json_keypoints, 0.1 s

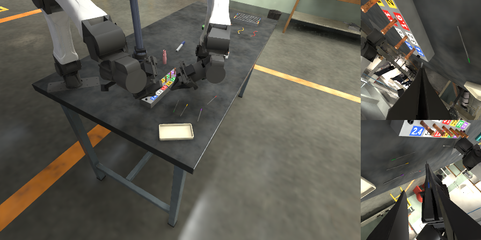R 323 -33 921, -28 78 -56, -87 4 49, 44. L 283 64 872, -24 -80 -55, 87 8 -49, 1. Camera 832 -151 1317, -63 29 -72, 35 93 8
{"right": {"points": [356.8, -126.9, 987.7, 351.3, -34.4, 905.0, 295.6, -31.9, 936.4]}, "left": {"points": [311.8, 159.4, 938.3, 292.2, 64.6, 866.6, 273.8, 62.9, 876.9]}}

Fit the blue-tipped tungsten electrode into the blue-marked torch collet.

{"right": {"points": [349.6, -116.5, 979.6, 340.8, -19.9, 902.0, 284.7, -21.3, 933.1]}, "left": {"points": [317.7, 158.7, 937.8, 297.8, 59.5, 872.5, 279.9, 59.2, 881.5]}}
